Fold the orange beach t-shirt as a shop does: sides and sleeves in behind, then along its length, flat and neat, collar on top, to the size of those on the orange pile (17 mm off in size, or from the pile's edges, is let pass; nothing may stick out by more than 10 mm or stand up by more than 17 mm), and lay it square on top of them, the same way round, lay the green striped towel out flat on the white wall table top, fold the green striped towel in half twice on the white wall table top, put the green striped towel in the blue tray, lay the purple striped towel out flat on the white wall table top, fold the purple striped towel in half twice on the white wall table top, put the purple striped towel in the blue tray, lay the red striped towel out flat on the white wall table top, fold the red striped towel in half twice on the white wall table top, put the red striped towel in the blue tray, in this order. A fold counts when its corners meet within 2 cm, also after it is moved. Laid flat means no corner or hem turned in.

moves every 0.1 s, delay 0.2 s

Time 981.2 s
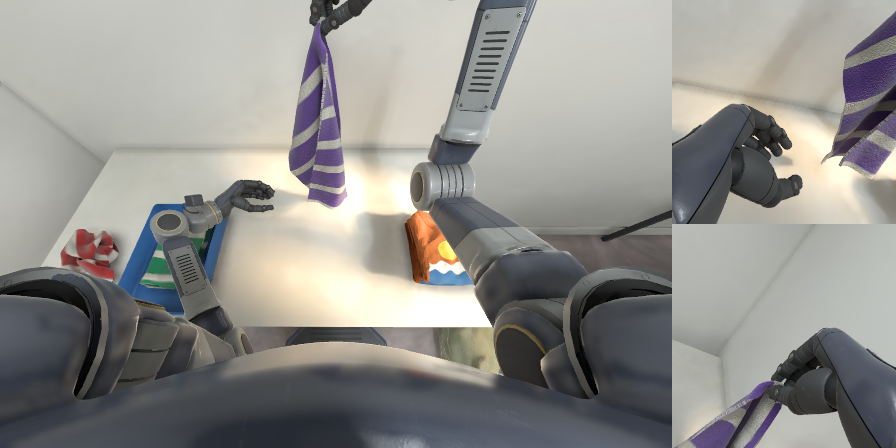C562 R496536357442579521426438527000t517539625i521555627m504550625r487547622l472549609e550584317 L454630341586549510508507401031t515476625i521430625m504430626r487429622l473428609e447629244 E500562

hold
hold
hold
hold
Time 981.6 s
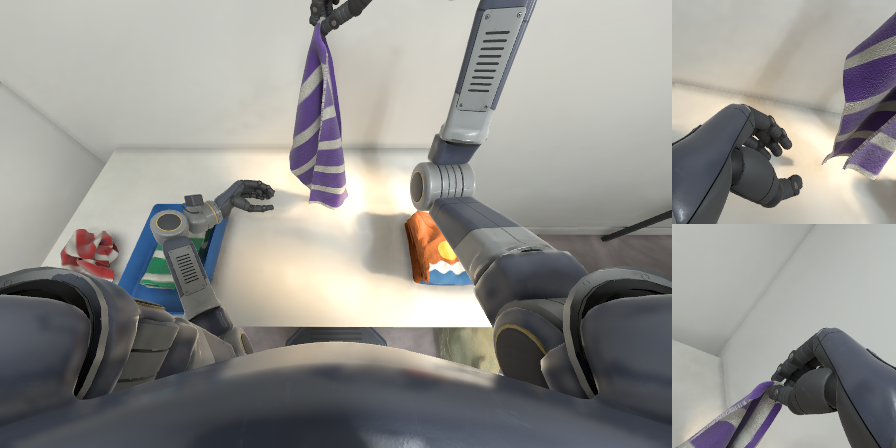C562 R496536357442579521426438527000t517539625i521555627m504550625r487547622l472549609e550584317 L454630341586549510508507401031t515476625i521430625m504430626r487429622l473428609e447629244 E500562

hold
hold
hold
hold
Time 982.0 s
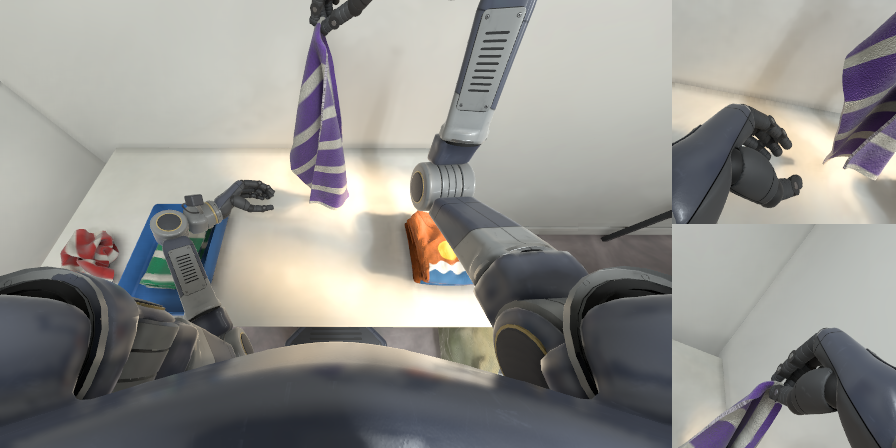C562 R496536357442579521426438527000t517539625i521555627m504550625r487547622l472549609e550584317 L454630341586549510508507401031t515476625i521430625m504430626r487429622l473428609e447629244 E500562

hold
hold
hold
hold
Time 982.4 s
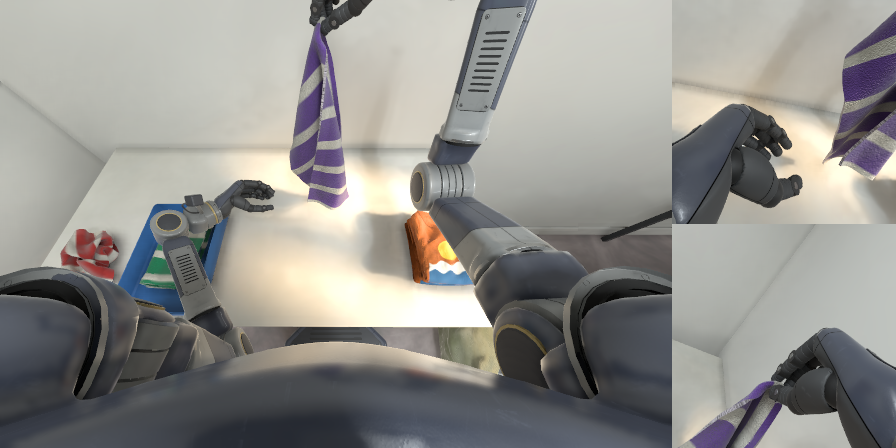C562 R496536357442579521426438527000t517539625i521555627m504550625r487547622l472549609e550584317 L454630341586549510508507401031t515476625i521430625m504430626r487429622l473428609e447629244 E500562

hold
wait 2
L503499499
L506499499
L510499500499500499500
